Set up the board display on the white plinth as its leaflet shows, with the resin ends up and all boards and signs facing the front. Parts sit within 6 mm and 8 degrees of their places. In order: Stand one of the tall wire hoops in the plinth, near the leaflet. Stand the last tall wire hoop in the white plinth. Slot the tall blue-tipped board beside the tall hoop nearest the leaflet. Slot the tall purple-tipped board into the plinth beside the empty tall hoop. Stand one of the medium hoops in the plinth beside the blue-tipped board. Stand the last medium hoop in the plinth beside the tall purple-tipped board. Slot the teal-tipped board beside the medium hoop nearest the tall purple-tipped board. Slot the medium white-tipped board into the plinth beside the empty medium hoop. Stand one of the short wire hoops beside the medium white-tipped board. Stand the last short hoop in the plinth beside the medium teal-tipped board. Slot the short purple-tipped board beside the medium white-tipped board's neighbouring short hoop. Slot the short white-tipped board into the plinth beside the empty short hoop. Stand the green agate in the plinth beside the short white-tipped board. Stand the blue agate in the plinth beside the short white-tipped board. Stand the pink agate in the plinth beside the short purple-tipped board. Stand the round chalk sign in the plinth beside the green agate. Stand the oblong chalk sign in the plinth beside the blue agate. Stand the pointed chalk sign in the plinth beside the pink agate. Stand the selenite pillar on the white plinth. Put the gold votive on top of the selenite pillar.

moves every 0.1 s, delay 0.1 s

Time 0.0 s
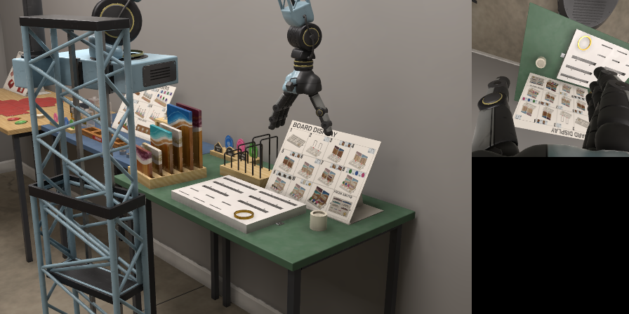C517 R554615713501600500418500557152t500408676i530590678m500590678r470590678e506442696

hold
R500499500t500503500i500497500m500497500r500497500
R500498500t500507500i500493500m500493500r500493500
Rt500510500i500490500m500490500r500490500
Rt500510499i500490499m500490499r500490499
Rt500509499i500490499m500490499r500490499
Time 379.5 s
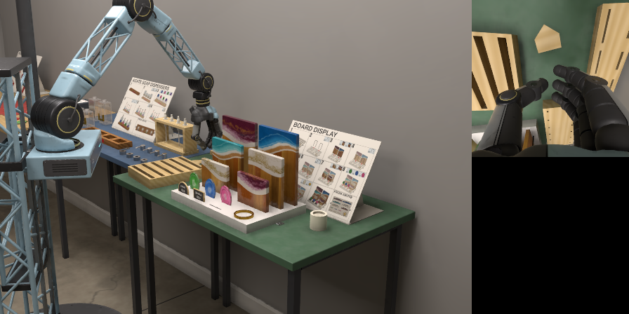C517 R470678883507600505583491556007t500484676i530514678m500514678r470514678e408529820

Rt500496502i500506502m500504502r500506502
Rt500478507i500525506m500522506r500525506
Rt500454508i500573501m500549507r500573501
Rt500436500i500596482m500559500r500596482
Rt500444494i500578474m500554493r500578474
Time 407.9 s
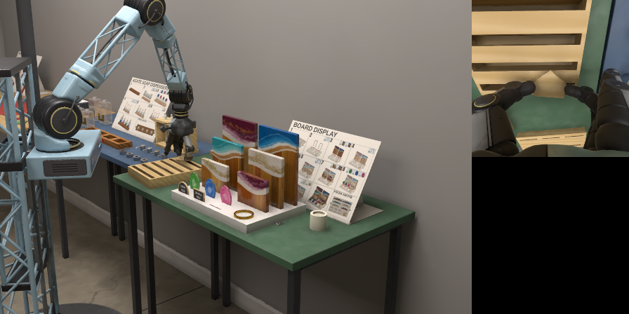C517 R445690875500600501450499587052t500461663i530604673m500535661r470597675e420529807

R500499500499500502500
R500499500497499505500
R500498499496498507500
R500498498496498508500
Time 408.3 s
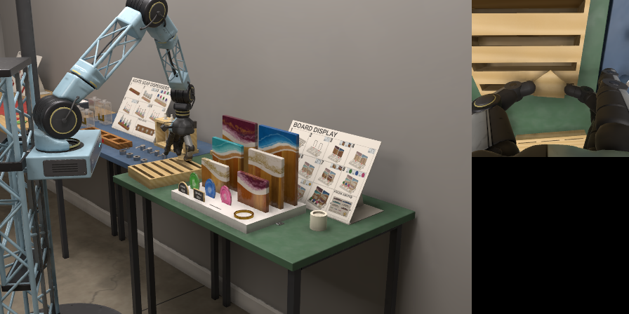C517 R444689875496600498449499586052t500461663i530602674m500535661r470596676e422531807

R500498499495498508500
R500498498495498508500
R500498500495498509500i500505497m500494498r500498501
R500498498495498509500
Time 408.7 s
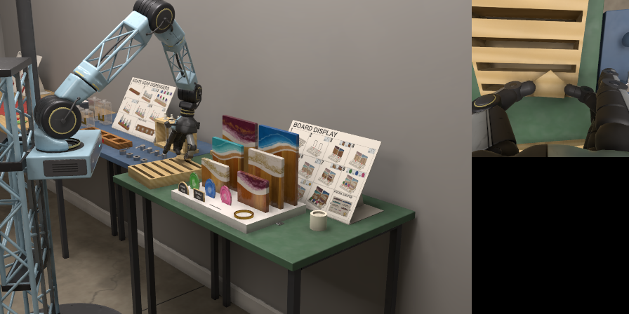C517 R444688874485598492446499584052t500461663i530602674m500535661r470596676e428535805

R501499499495498509500
R500499499494499508500
R500498500494499508500
R500499500494500508500
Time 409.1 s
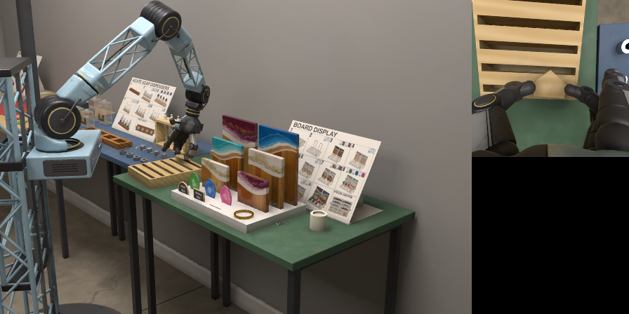C517 R444688873473595483445499583052t500461662i530606671m500536661r470594676e434542806

R501499500494500509500
R501499500494500509500
R500499500495500508500
R500499500495500508500
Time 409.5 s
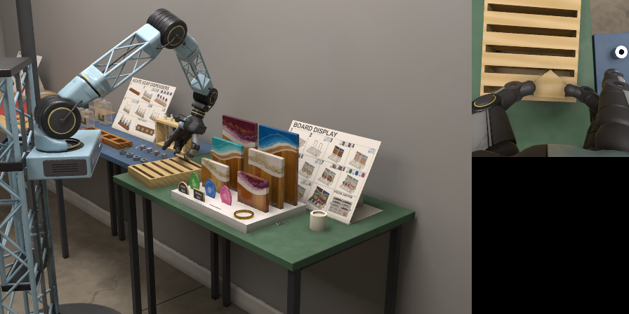C517 R444687873462589476445499583052t500461662i530607671m500536661r470594676e439549808

R500499500494500508500
R501500501494500509500
R500500500494500509500
R501499500494500508500
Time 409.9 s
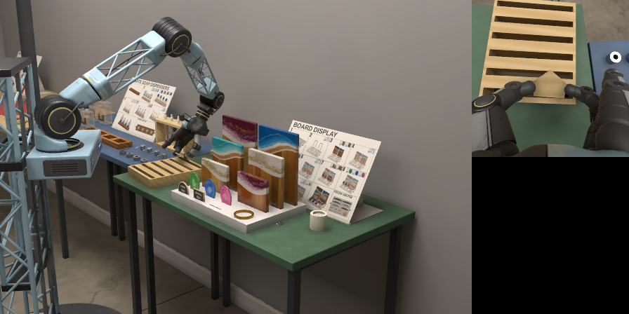C517 R444686873451582469445498583052t500461662i530607671m500536661r470594676e443557811

R501499500494500508500
R500500501494500508500
R501500501494500509500
R501500500494500509500
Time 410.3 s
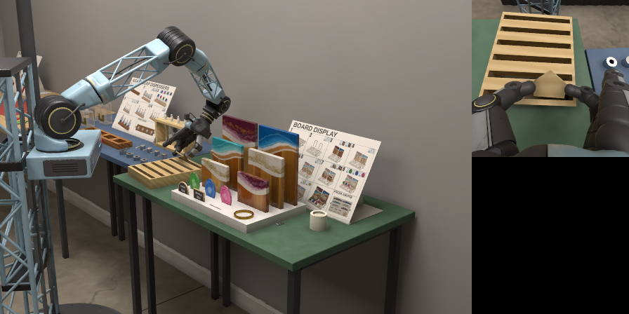C517 R444686873442573463445499583052t500461662i530607671m500536661r470594676e446565814

R501501500494500508500
R501501500494500508500
R500500500494500509500
R501500500494500509500
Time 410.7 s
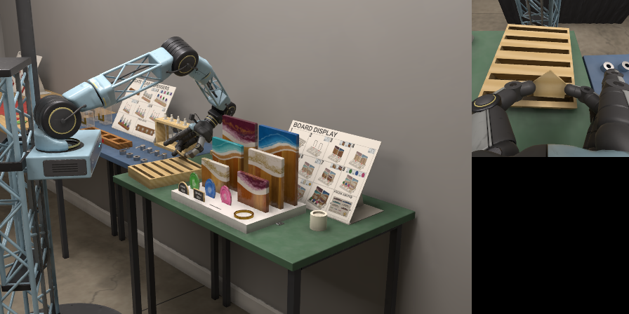C517 R444686873434562457445499583052t500461662i530607671m500536661r470594676e448575817

R501500501495500507500
R500501501496500506500
R500500500497500505500
R500500499498500503500
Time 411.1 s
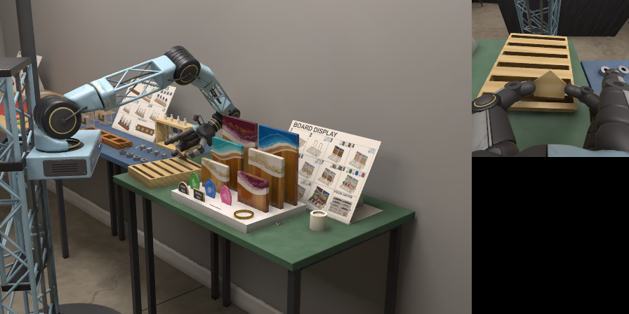C517 R444686874428552454445499584052t500461662i530607671m500536661r470594676e450584820

hold
R499500500499500501500
hold
hold
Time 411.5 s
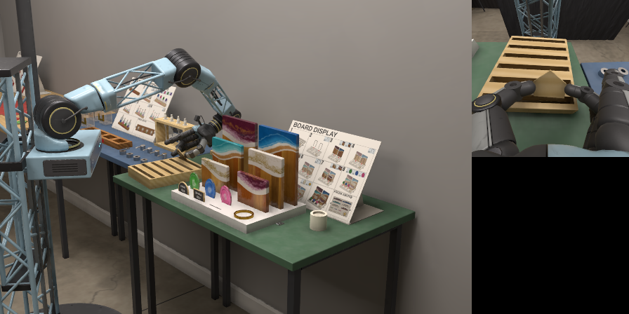C517 R444686874427550453445499584052t500461662i530607671m500536661r470594676e450587821

R500500500
R500502500499500501500
R500504500
R501505500499500501500
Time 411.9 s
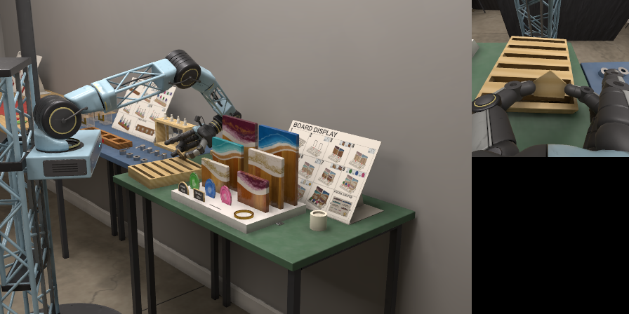C517 R444686874427549453445499584052t500461662i530607671m500536661r470594676e450588822

R502504500
R502505501
R502506502
R502505501
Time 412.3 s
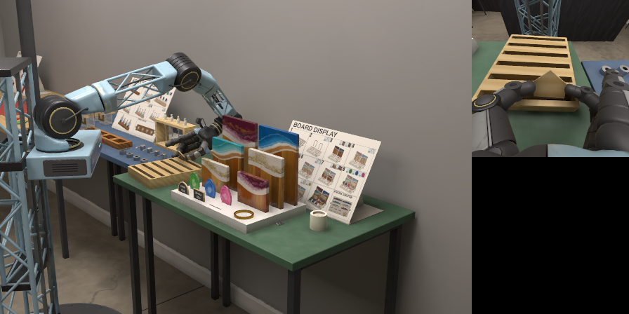C517 R445688874426548452445499584052t500461662i530607671m500536661r470594676e450591823

R502504501
R501504501
R501503501
R500500500
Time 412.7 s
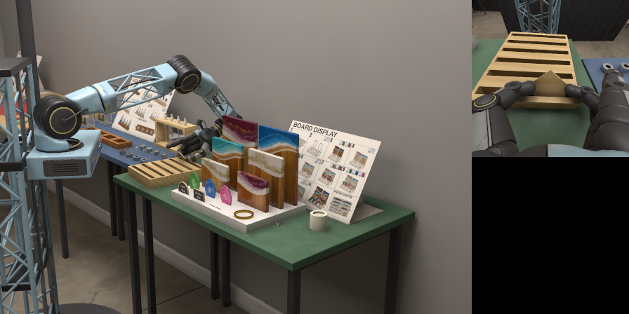C517 R446690875426548452445499584052t500461662i530607671m500536661r470594676e450593823

hold
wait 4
Rt500505498
Rt500502499m500497499
Rt500500501m500500501
